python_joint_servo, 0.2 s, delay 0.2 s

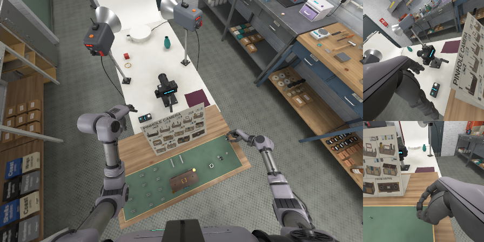R joints -7 32 83 78 -53 -15, 398 -349 92, -12 60 -79, 99 9 -8, 8, tips 14 31 124, 22 63 125, 5 44 68, -11 40 60, -27 38 55. L joints 8 10 122 21 -94 -10, 481 270 319, 0 0 -100, -94 34 0, 96, tips 15 12 123, 26 -105 124, 5 -106 125, -16 -106 122, -40 -102 103. Torso joints 732. Base. Head -3 69. Camera 216 -3 939, 36 -2 -93, -5 -100 0
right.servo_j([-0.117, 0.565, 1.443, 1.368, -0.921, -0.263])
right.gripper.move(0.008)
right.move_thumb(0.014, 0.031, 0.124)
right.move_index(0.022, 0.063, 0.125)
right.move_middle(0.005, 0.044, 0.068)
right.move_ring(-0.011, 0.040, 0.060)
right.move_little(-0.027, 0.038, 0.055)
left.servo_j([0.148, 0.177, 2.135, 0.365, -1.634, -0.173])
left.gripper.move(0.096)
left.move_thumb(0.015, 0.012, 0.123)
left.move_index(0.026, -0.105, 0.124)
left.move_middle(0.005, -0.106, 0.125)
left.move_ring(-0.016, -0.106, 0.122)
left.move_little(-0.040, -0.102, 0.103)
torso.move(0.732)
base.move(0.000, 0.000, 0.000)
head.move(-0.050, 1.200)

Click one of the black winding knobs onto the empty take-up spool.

right.servo_j([-0.347, 0.640, 1.794, 1.423, -0.786, -0.454])
right.gripper.move(0.000)
right.move_thumb(0.017, 0.041, 0.121)
right.move_index(0.021, 0.053, 0.122)
right.move_middle(0.005, 0.044, 0.064)
right.move_ring(-0.011, 0.041, 0.058)
right.move_little(-0.027, 0.039, 0.052)
left.servo_j([0.148, 0.175, 2.134, 0.363, -1.635, -0.174])
